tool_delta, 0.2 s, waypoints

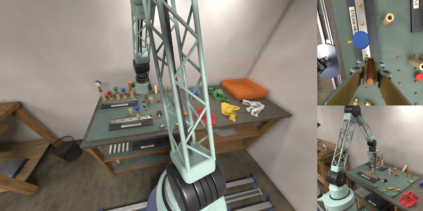R -108 584 654, 0 100 1, 10 -1 100, 13. Base. Head -45 41. Camera 766, 0 66 75, 100 0 0

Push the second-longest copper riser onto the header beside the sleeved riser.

R498487518502500499487 B500500500
